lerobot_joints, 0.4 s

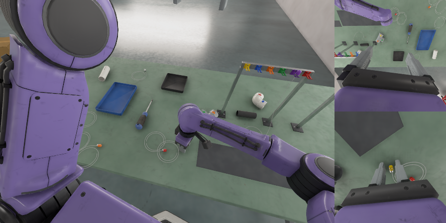R joints 78 3 87 85 -69 -104 34, 427 92 19, 0 0 -100, -99 16 0, 30. L joints 150 -4 20 33 63 -159 86, 514 138 524, 0 0 -100, 0 100 0, 94. Torso joints 754. Base. Head 25 50. Camera 120 33 616, 58 27 -77, 42 -91 0
{"right_j1.pos": 78.3, "right_j2.pos": 3.4, "right_j3.pos": 87.2, "right_j4.pos": 85.1, "right_j5.pos": -69.0, "right_j6.pos": -103.6, "right_j7.pos": 34.4, "right_grip.pos": 31, "left_j1.pos": 149.8, "left_j2.pos": -4.4, "left_j3.pos": 20.1, "left_j4.pos": 33.0, "left_j5.pos": 62.9, "left_j6.pos": -159.4, "left_j7.pos": 86.3, "left_grip.pos": 100, "t1.pos": 754.2, "forward.pos": 0.0, "left.pos": 0.0, "turn_left.pos": 0.0, "pan.pos": 25.0, "tilt.pos": 49.9}

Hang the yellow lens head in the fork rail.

{"right_j1.pos": 77.9, "right_j2.pos": 3.1, "right_j3.pos": 87.0, "right_j4.pos": 84.6, "right_j5.pos": -69.6, "right_j6.pos": -103.3, "right_j7.pos": 34.1, "right_grip.pos": 0, "left_j1.pos": 149.9, "left_j2.pos": -4.4, "left_j3.pos": 20.0, "left_j4.pos": 33.1, "left_j5.pos": 62.6, "left_j6.pos": -159.1, "left_j7.pos": 86.0, "left_grip.pos": 100, "t1.pos": 754.6, "forward.pos": 0.0, "left.pos": 0.0, "turn_left.pos": 0.0, "pan.pos": 25.0, "tilt.pos": 49.9}
